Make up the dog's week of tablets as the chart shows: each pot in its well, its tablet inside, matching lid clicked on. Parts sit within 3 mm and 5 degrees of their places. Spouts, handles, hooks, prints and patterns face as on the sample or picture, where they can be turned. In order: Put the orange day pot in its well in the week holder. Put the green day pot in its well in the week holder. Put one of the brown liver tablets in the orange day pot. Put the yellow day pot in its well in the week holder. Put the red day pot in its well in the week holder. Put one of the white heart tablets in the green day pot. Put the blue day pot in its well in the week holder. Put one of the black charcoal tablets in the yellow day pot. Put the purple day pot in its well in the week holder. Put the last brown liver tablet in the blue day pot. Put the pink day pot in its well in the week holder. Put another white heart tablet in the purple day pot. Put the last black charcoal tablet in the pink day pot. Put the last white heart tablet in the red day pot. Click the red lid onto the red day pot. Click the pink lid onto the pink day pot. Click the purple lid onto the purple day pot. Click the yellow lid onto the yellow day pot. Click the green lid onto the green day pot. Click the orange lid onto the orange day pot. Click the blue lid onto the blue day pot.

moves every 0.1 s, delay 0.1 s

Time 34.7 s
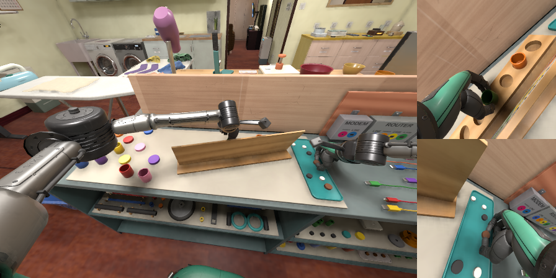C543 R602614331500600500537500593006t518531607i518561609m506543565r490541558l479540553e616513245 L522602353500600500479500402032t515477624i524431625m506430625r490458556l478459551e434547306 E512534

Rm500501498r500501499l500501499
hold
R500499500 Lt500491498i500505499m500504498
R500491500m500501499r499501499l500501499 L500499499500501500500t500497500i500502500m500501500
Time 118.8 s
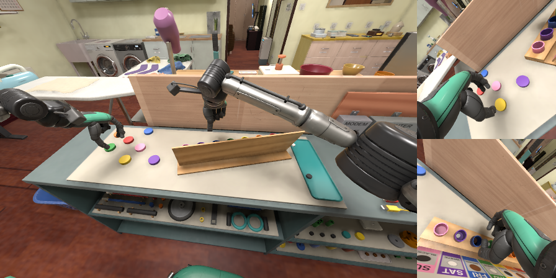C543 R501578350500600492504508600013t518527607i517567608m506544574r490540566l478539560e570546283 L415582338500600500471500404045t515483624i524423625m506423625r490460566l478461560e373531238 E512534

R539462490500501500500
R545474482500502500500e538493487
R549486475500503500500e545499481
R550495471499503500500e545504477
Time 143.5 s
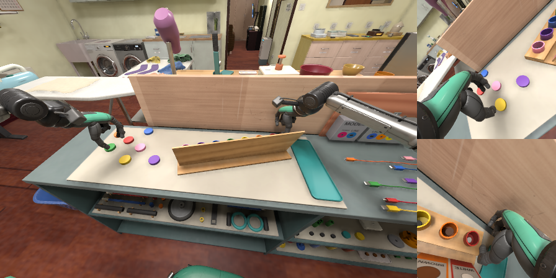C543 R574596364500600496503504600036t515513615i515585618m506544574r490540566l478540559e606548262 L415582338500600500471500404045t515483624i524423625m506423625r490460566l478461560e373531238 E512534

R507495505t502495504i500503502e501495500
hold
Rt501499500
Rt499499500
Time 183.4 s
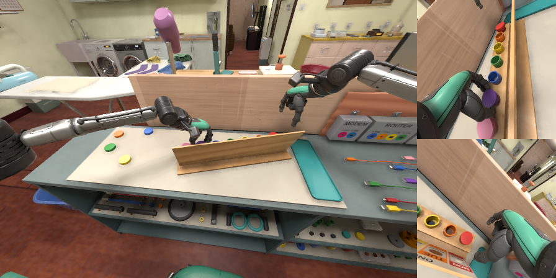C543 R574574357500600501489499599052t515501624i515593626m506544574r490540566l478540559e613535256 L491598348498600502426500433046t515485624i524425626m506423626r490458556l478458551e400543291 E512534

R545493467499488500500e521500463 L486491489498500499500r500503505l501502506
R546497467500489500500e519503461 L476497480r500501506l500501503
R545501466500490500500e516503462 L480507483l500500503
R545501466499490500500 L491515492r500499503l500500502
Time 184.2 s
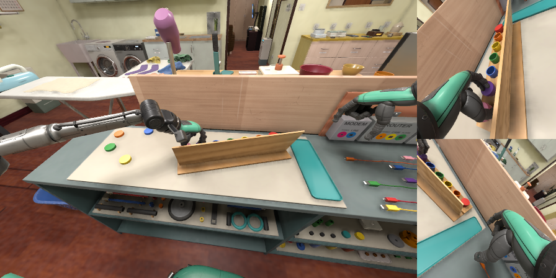C543 R609570331500600501460499592052t515501624i515593626m506544574r490540566l478540559e626535227 L485598343502600502426503433050t515487624i524422625m506422624r490460565l478460558e392543285 E512534

R536524477499490500500 L498504500i500496501m501496501e502496503
R529527483499492500500 L497491500t500501500i500494501m501494501l500501501
R519522489499495500500 L495484500i500495501m501495501
R511515492500497500500 L489482500499498501500i500498500m500499500
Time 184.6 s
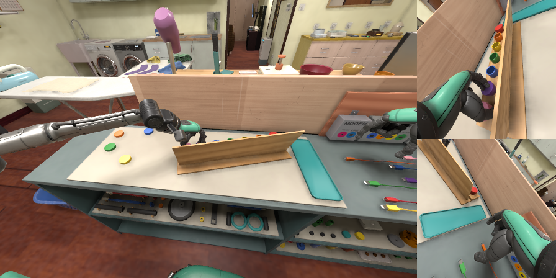C543 R624579320500600500448500585052t515501624i515593626m506544574r490540566l478540559e627537219 L484597342501600501426501433053t515487624i524419625m507419625r490460566l479461559e392541284 E512534

R504506495 L472490498499493500500i500501500
L456499498500489500500m499502500
L445504498500486500500
L441505499500486501500i500501500m500501500
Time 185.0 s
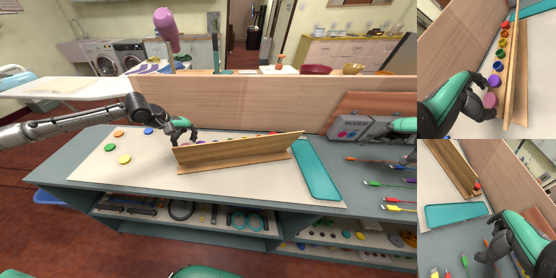C543 R627583318500600500445499584052t515501624i515593626m506544574r490540566l478540559e627537217 L474592342501600500432500427055t515488624i524418626m507417625r490460566l478461560e386540278 E512534

L441505498499486501500
L441505498500486500500
L441505498500485500500
L441505498500485500500
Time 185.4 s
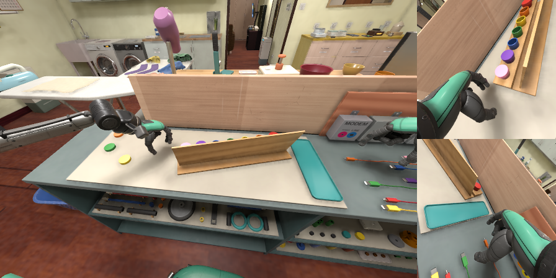C543 R627583318500600500446500584052t515501624i515593626m506544574r490540566l478540559e627537217 L450594341500600500448500415054t515488624i524418626m506418625r490460566l478461560e378538261 E512534

R500500500 L441505498499486500500
L442505498500486501500
L446504498500487501500e495497475
L453504498500488501500
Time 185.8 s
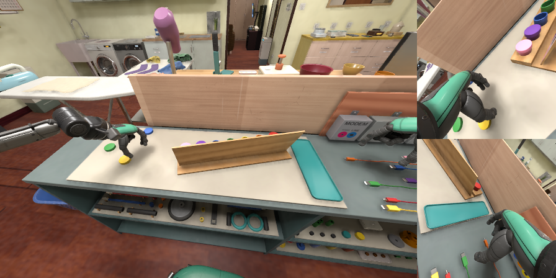C543 R627583318500600500446500584052t515501624i515593626m506544574r490540566l478540559e627537217 L427597341500600500466500406054t515488624i524418626m506418625r490460566l478461560e374534247 E512534

L465503499500491500500
L477503499500494500500
L489501499
hold
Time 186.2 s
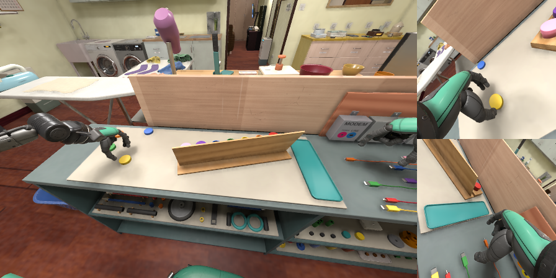C543 R627583318500600500446500584052t515501624i515593626m506544574r490540566l478540559e627538217 L412598341500600500479500402054t515488624i524418626m506418625r490460566l478461560e373534241 E512534

hold
hold
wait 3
L501507501
L501515501
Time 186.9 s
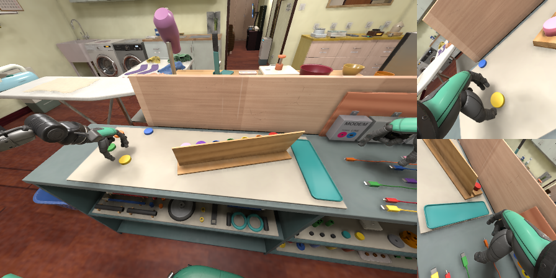C543 R627583318500600500446500584052t515501624i515593626m506544574r490540566l478540559e627538217 L411598341500600500480500402054t515488624i524418626m506418625r490460566l478461560e373534240 E512534

L500523500
L500525500t500497500i500503500m500503500
L500522500t500495500i500505500m500505500
L500514501i500505500m500505500
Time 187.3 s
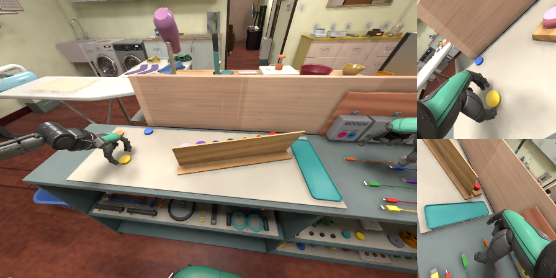C543 R627583318500600500446500584052t515501624i515593626m506544574r490540566l478540559e627538217 L411606341500600500480500402054t515487624i524419626m506419625r490460566l478461560e373534243 E512534

L500507500499500501500t500496500i500505500m500505500
Lt500496500i500505500m500505500
L500499500500500500500i500506500m500505500
Lt500501500i500502500m499500500
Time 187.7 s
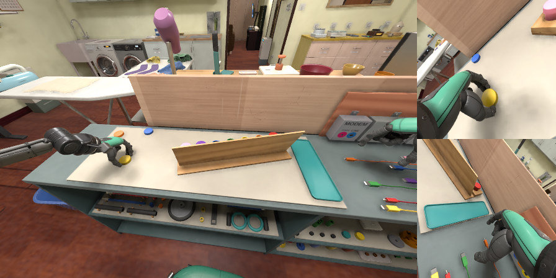C543 R627583318500600500446500584052t515501624i515593626m506544574r490540566l478540559e627538217 L411610341500600499480499402043t515483624i524425626m506425625r490460566l478461560e373535244 E512534

Lt500496499i500502499m500501499r500500499
L500499500t501491499i500503499m500503499r500500497l501499498
L501492500t501487498i499505499m500505499
L501481500r500500497l501499497
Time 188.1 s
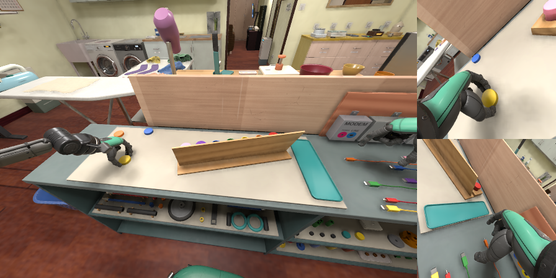C543 R627583318500600500446500584052t515501624i515593626m506544574r490540566l478540559e627538217 L411610341500600500480500402041t515482624i524427625m506426625r490460565l479461559e373535244 E512534

L503466500500503500500i499506499m500506498r500500497
L509457501500505500500i500507499r500500497l500500498
L525463504500507500500r500500497l500500498
L541477506500508500500m500506499r500500497l500500498
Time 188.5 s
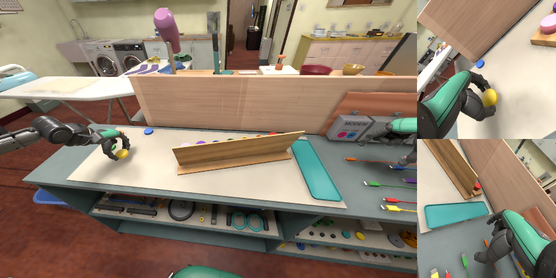C543 R627583318500600500446500584052t515501624i515593626m506544574r490540566l478540559e627538217 L413598341500600500476500403040t515481624i524427625m506427625r490460562l479460556e373534242 E512534

L552491508500509500500
L556497508500508500500t500488498i499506499r500499497l500499498
L556500508500507500500
L556500507500507499500
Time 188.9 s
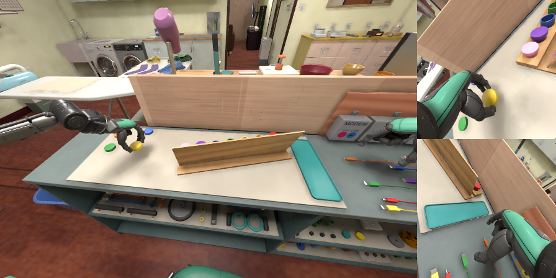C543 R627583318500600500446500584052t515501624i515593626m506544574r490540566l478540559e627538217 L431592344499600500465500406040t515481624i524427625m506427625r490460559l479460554e375535252 E512534

L556501507500507499500r499499499l500499498
L557501508500507500500e518504541
L557500508500507500500e521502541
L556499508501507500500t501489498r500499499e525504540
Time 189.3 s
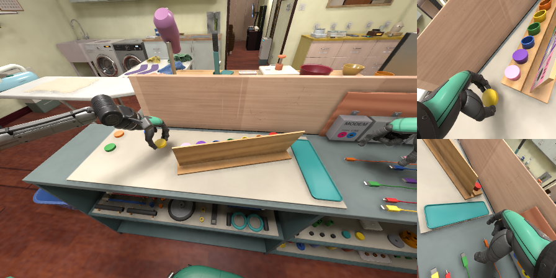C543 R627583318500600500446500584052t515501624i515593626m506544574r490540566l478540559e627538217 L454593346500600499456499410040t515481624i524427625m506427625r490458557l478458551e381538268 E512534

L556501507500507500500
L556501507500507500500
L556500507500507499500
L556500507501507499500
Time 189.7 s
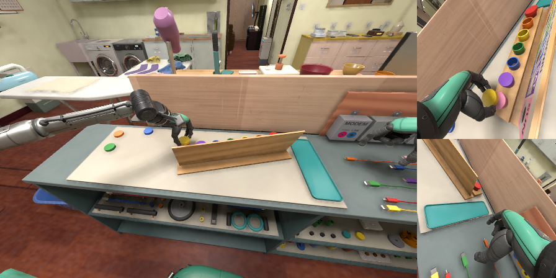C543 R627583318500600500446500584052t515501624i515593626m506544574r490540566l478540559e627537217 L477593349499600499447499415040t515482624i524427625m506427625r490458556l478458551e392540284 E512534

L556500507501507500500e539502531
L556500507501507500500e541500528
L555500507500507500500e543501525
L555501507500507499500e545503522
